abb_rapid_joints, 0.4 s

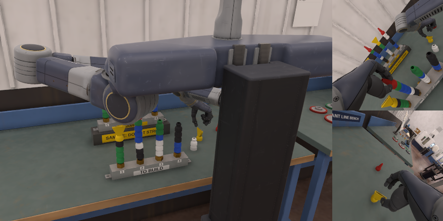R joints 16 56 -62 55 11 -108 113, 582 -248 941, 1 -6 -100, 3 -100 6, 33, tips 15 23 124, 24 70 125, 6 70 125, -10 40 66, -21 39 59. L joints 41 99 -93 130 49 -78 78, 423 99 1118, 16 10 -98, -96 26 -13, 9, tips 12 -33 124, 24 -54 125, 6 -59 127, -10 -43 57, -22 -42 52. Torso joints 685. Base. Camera -546 363 1555, 86 -33 -40, -35 -94 2
T_ROB_R: MoveAbsJ [15.6,55.9,-62.2,55.5,10.7,-108.1,113.5], vmax, fine, tool0;
T_ROB_R: g_MoveTo 32.5;
T_ROB_R: Set_thumb [15.3,22.8,124.1];
T_ROB_R: Set_index [23.9,70.3,125.1];
T_ROB_R: Set_middle [6.1,70.2,125.5];
T_ROB_R: Set_ring [-10.1,40.0,66.2];
T_ROB_R: Set_little [-21.1,38.7,59.3];
T_ROB_L: MoveAbsJ [41.5,98.6,-93.0,129.6,49.0,-78.1,78.3], vmax, fine, tool0;
T_ROB_L: g_MoveTo 8.9;
T_ROB_L: Set_thumb [11.8,-32.7,123.8];
T_ROB_L: Set_index [23.7,-53.9,125.5];
T_ROB_L: Set_middle [6.4,-59.3,126.7];
T_ROB_L: Set_ring [-9.9,-42.7,56.6];
T_ROB_L: Set_little [-22.1,-41.7,52.0];
Set_torso [685.1];
Set_base [0.0,0.0,0.0];

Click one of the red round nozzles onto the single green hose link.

T_ROB_R: g_MoveTo 32.8;
T_ROB_R: Set_thumb [14.9,22.7,124.1];
T_ROB_R: Set_index [24.0,70.8,124.9];
T_ROB_R: Set_middle [6.2,70.2,125.5];
T_ROB_R: Set_ring [-10.2,40.5,66.0];
T_ROB_R: Set_little [-20.8,38.6,59.3];
T_ROB_L: MoveAbsJ [41.1,97.9,-94.0,129.6,47.7,-78.1,78.7], vmax, fine, tool0;
T_ROB_L: g_MoveTo 0.0;
T_ROB_L: Set_thumb [14.8,-51.7,117.8];
T_ROB_L: Set_index [21.9,-46.8,122.6];
T_ROB_L: Set_middle [5.4,-47.3,120.7];
T_ROB_L: Set_ring [-9.9,-42.8,56.3];
T_ROB_L: Set_little [-21.1,-41.7,51.0];
Set_base [0.0,-0.1,0.0];
